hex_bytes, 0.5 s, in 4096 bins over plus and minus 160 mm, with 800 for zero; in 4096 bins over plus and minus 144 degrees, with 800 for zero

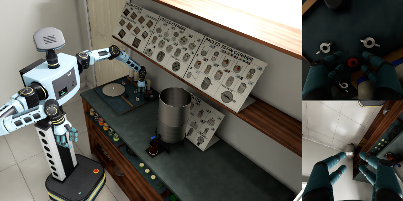R -377 959 836, 26 96 -12, 41 0 91, 30, tips 18 -23 131, 19 23 131, -19 23 131, -19 -24 131. L -36 1275 1722, -4 100 -1, -7 1 100, 42, tips 18 30 131, 19 -29 131, -19 -29 131, -19 30 131. Base. Camera 1317, 3 62 78, 100 -5 0

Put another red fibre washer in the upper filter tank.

8058017FC800800800BAD8008008008008008008008008008008008007FA7FF852800800800A298007DC8018008278008008278018007DF800800800800
